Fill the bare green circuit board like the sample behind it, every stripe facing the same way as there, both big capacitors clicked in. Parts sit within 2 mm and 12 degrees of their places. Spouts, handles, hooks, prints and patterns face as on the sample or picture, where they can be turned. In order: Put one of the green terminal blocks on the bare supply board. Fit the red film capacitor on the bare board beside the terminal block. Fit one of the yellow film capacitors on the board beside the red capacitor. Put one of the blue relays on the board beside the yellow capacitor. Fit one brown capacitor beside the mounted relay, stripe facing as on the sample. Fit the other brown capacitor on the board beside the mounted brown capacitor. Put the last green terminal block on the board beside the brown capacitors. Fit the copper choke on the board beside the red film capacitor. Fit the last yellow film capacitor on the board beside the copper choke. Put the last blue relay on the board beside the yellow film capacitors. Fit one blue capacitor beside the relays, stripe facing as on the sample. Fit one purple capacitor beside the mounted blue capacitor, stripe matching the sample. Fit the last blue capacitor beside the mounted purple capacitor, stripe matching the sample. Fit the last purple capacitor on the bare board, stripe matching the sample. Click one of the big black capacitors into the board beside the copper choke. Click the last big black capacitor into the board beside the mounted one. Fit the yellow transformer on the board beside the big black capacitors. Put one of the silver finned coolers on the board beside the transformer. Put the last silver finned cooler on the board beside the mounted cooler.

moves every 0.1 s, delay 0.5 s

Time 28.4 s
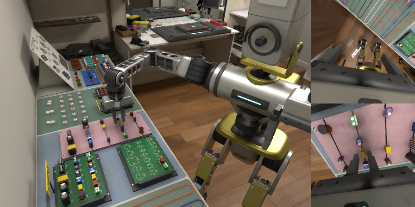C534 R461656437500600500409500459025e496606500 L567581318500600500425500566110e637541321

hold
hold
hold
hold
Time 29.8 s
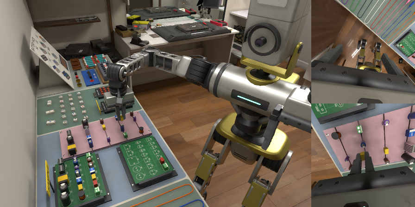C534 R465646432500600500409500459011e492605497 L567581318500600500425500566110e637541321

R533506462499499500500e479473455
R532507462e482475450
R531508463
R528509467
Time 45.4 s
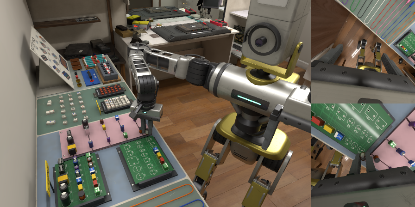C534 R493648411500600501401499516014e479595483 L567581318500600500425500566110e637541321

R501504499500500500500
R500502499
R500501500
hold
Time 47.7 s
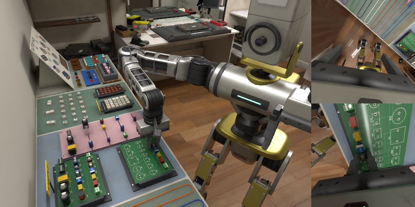C534 R498655400500600500409500459023e472593467 L567581318500600500425500566110e637541321

R458499530
R457502529
R457504529
R458505529
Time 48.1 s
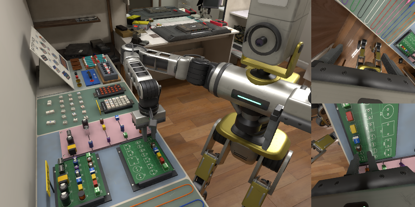C534 R492646404500600500409500459023e475592474 L567581318500600500425500566110e637541321

R458505529
R457505529e508504507
R458506528e505504504
R461507527e503503501
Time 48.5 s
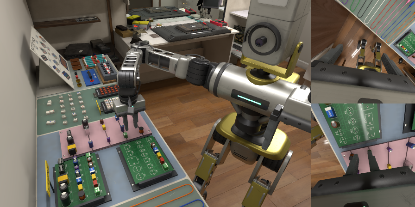C534 R474645417500600500409500459026e483596488 L567581318500600500425500566110e637541321

R469509522
R480510513
R490509506
R496505502
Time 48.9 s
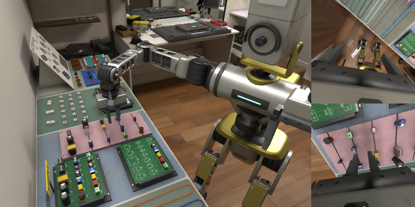C534 R455647430500600500409500459026e488598494 L567581318500600500425500566110e637541321

hold
hold
R500500500
hold
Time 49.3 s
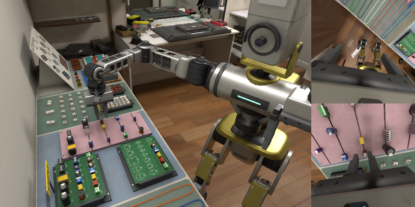C534 R441651439500600500409500459026e488599494 L567581318500600500425500566110e637541321

hold
R500507500
R500513500
R500514500
R500510500
R501505500
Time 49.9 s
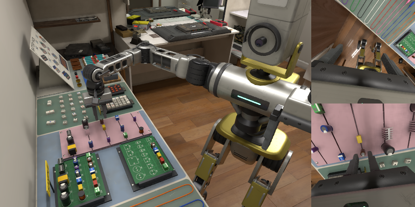C534 R440652440500600500409500459026e488599494 L567581318500600500425500566110e637541321

hold
hold
R500500500500500500474
hold
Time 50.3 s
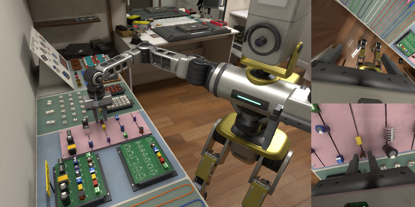C534 R440657440500600500409500459026e488599494 L567581318500600500425500566110e637541321

hold
hold
hold
hold
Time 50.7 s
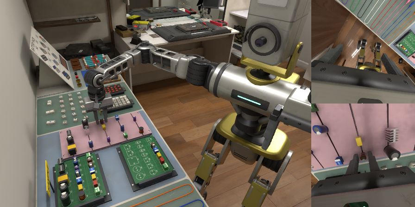C534 R440658440500600500409500459026e488599494 L567581318500600500425500566110e637541321

R502489498
R506479496
R519478488
R532483480
R539488476
R541493474
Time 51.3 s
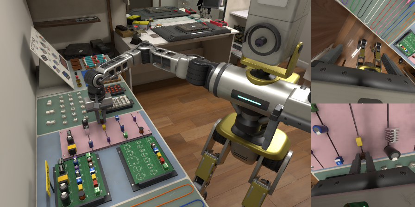C534 R440658440500600500409500459014e488599494 L567581318500600500425500566110e637541321

R541497474
R541499474
R541499474
R541499474
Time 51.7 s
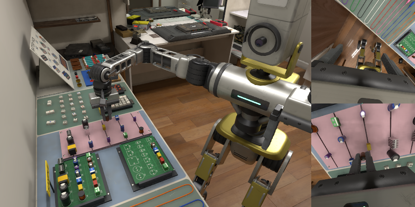C534 R450649433499600500409499459014e489598494 L567581318500600500425500566110e637541321

R542501474
R541502474
R538504476e482491472 Le500500500
R534506479
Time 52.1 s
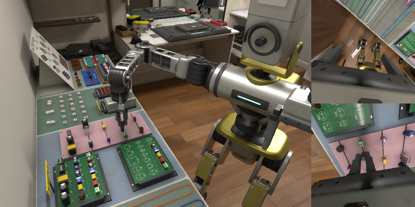C534 R469647422499600500409499459014e487598492 L567581318500600500425500566110e637541321

R522509486
R511512493
R504509497
hold
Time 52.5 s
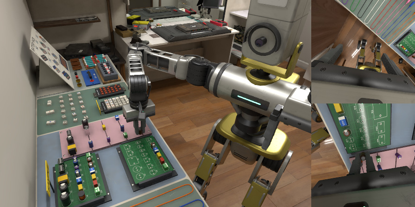C534 R487648410500600500409500459014e480596483 L567581318500600500425500566110e637541321

hold
R500500500
hold
hold
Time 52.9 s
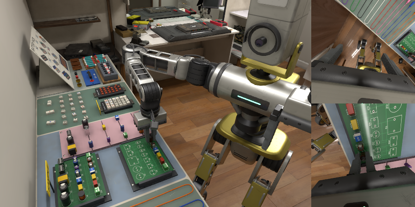C534 R495652405500600500409500459014e475593474 L567581318500600500425500566110e637541321

R500501500
R500503500
R500506500
R500508500
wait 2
R500501500
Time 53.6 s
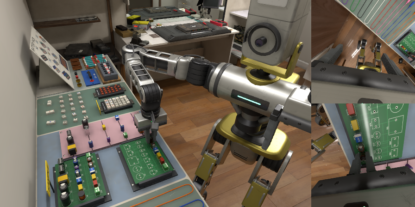C534 R496653405500600500409500459014e474594474 L567581318500600500425500566110e637541321

hold
R500501500500500500510
R500501500500500500509
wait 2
R500499500
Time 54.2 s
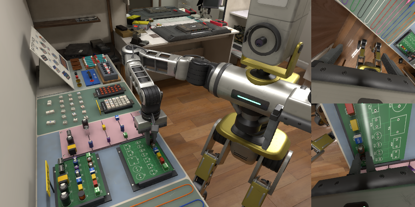C534 R496655405500600500409500459014e474594474 L567581318500600500425500566110e637541321

R500497500
R500493500500502500500
R499489500500513500500
R498486501500525500500
R494485503500537500500
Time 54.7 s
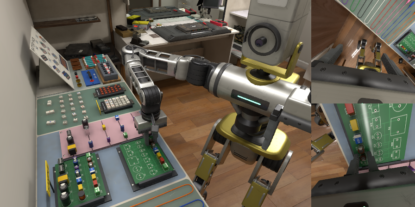C534 R496655405500600500409500459023e474594474 L567581318500600500425500566110e637541321

R488485505500546500500
R484489508500550500500
R482493509500551500503
R481496509500550500500
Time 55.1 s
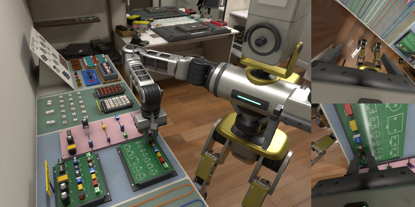C534 R496652405500600500406500467023e474594474 L567581318500600500425500566110e637541321

R481498510500550500500
R480499510500550500500
R480500510500550500500
R480501510501550500500
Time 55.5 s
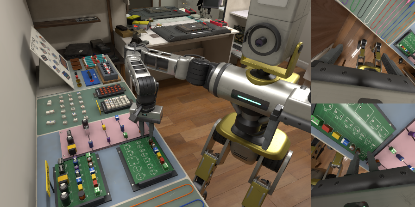C534 R491646407500600500405500531023e477594478 L567581318500600500425500566110e637541321

R480502509501550500500
R481504509500550500500
R483506509500550501500
R486509507500550501500
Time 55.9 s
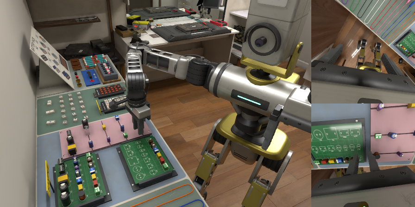C534 R482645411500600500453500588026e480595484 L567581318500600500425500566110e637541321

R490511504500549500500
R495511502500542500500
R498510501500532500500
R500507500500518500500
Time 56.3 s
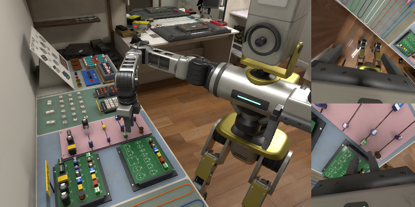C534 R474646416501600500528500596026e482596487 L567581318500600500425500566110e637541321

R500505500
R500503500
hold
R500501500
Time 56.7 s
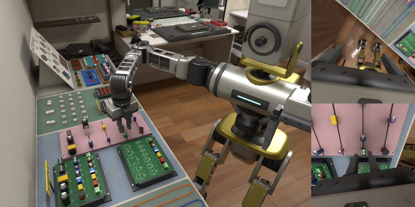C534 R469650418500600500584500555026e483597489 L567581318500600500425500566110e637541321

hold
hold
hold
R501506500
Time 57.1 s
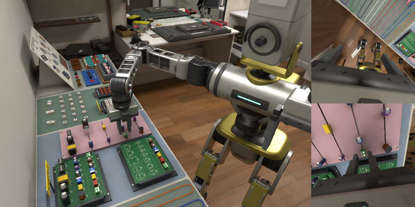C534 R469653418500600500591500540026e484597489 L567581318500600500425500566110e637541321

R501511500
R500512500
R500509500
hold
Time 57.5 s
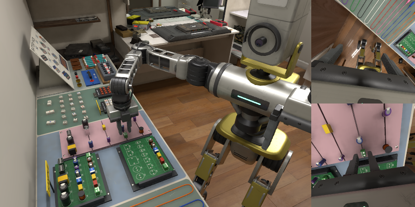C534 R469653418500600500591500541026e484597489 L567581318500600500425500566110e637541321

R500501500
R500500500500500500474
hold
hold
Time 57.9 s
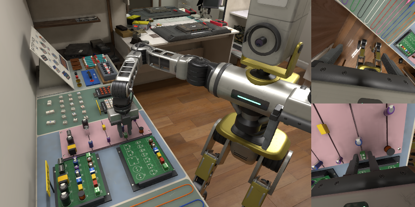C534 R469657418500600500591500541026e483597489 L567581318500600500425500566110e637541321

hold
hold
hold
R500498500
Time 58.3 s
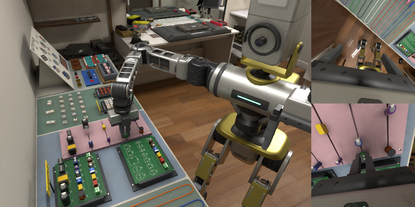C534 R469658418500600500591500541013e483597488 L567581318500600500425500566110e637541321

R500495500500498500500
R501492500500487500500
R503491499500475500500
R507491498500463500500
R511491497500454500500
R514493496500450500500
R516495495500450500500
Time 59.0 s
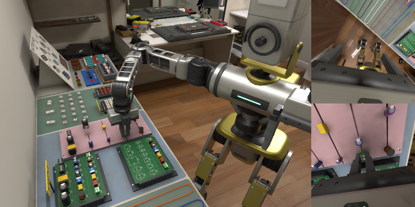C534 R469657418500600500590500544013e483597489 L567581318500600500425500566110e637541321

R516496495500450500500
R516496495500450500500
R517497495500450500500
R517498494500450499500
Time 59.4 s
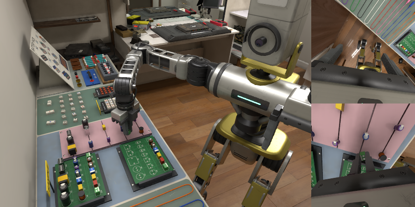C534 R473653417500600500549500587013e483597489 L567581318500600500425500566110e637541321

R517498495500450499500
R516498495500450500500
R515499495500450500500
R514500496500450500500
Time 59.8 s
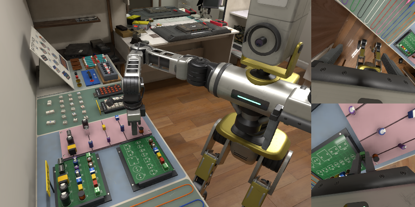C534 R480651415500600500475500597013e482597487 L567581318500600500425500566110e637541321

R512501497500450500500
R510502497500451500500e497497496 Le500500500
R507504498500458499500
R503505498500468499500
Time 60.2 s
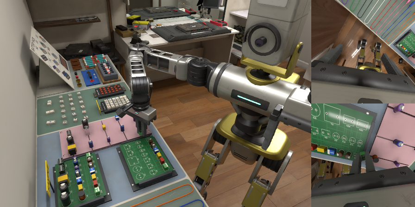C534 R487650412500600500415500552013e480597485 L567581318500600500425500566110e637541321

R502505500500482500500
R500503500
hold
R500501500
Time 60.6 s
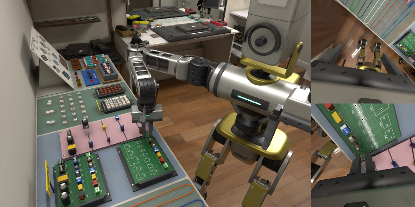C534 R492651411500600500402500481013e479597482 L567581318500600500425500566110e637541321

hold
hold
hold
R500502500
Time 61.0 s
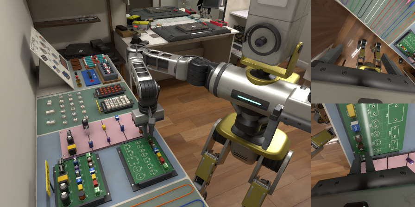C534 R493652411500600500409500459013e478597481 L567581318500600500425500566110e637541321

R500504500
R500506500
R500507500
R500505500
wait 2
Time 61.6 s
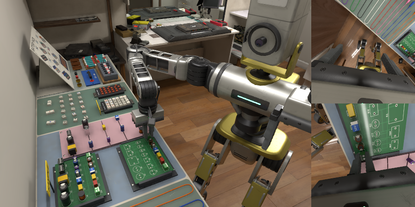C534 R493653411500600500409500460013e478597481 L567581318500600500425500566110e637541321

R500501500500500500510
R500501500500500500508
hold
hold
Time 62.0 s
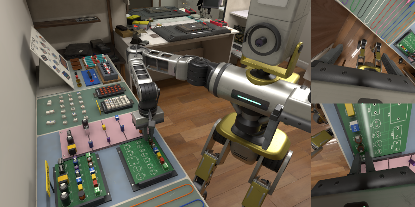C534 R493655411500600500409500460013e478597481 L567581318500600500425500566110e637541321

R499498501
R497489505
R493481512500500500511
R486484525
R481493534
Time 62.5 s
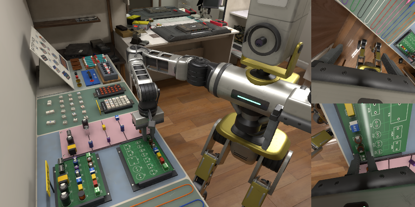C534 R493655411500600500409500460021e478597481 L567581318500600500425500566110e637541321

R485503528
R492509515
R496507506
R498503502
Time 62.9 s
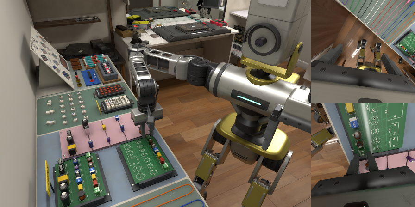C534 R492651413500600500409500460032e481597485 L567581318500600500425500566110e637541321

hold
hold
hold
R500507500
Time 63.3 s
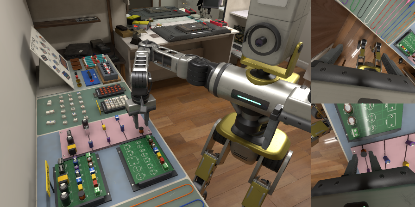C534 R485651425500600500409500460032e491597497 L567581318500600500425500566110e637541321

R500514500
R500514500
R501510500
R500505500
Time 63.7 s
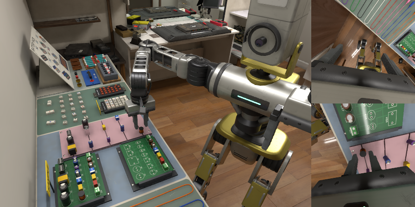C534 R485652425500600500409500460032e491597497 L567581318500600500425500566110e637541321

R500502500
hold
R500500500500500500468
hold
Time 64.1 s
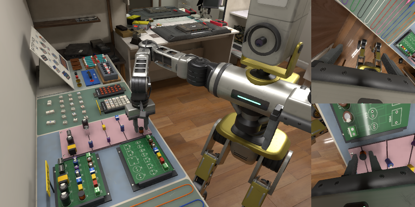C534 R485657425500600500409500460032e491597497 L567581318500600500425500566110e637541321

hold
hold
hold
hold
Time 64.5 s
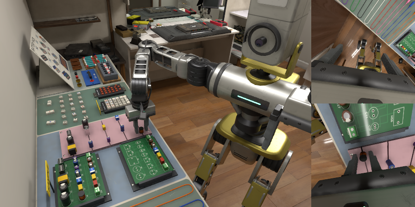C534 R485658425500600500409500460032e491597497 L567581318500600500425500566110e637541321

R500488499
R501476495
R505474480
R509479465
R510487456
R511495452e467494447 Le500500500
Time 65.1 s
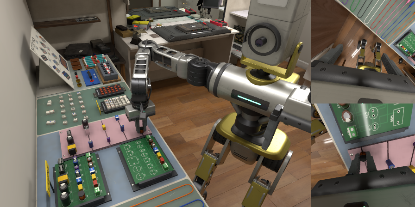C534 R485657425500600500409500460018e491597497 L567581318500600500425500566110e637541321

R512500451
R512502451
R512504452
R512504452
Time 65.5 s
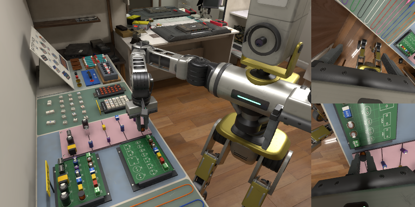C534 R488647414500600500409500460018e483596489 L567581318500600500425500566110e637541321

R511506454
R510508459
R507509471
R504509484
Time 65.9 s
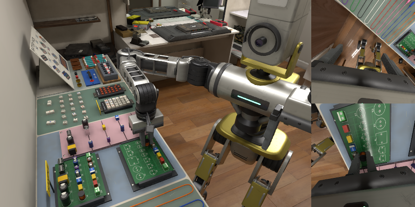C534 R493647393500600501408500460018e471594464 L567581318500600500425500566110e637541321

R501507494
R500503498
hold
hold
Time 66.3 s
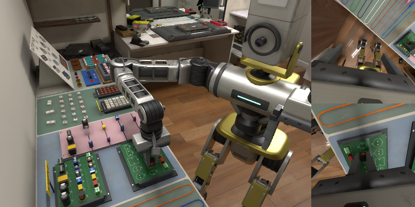C534 R498650374500600501409500460018e467595441 L567581318500600500425500566110e637541321

hold
R500501500
R500503500
R500506500
R500508501
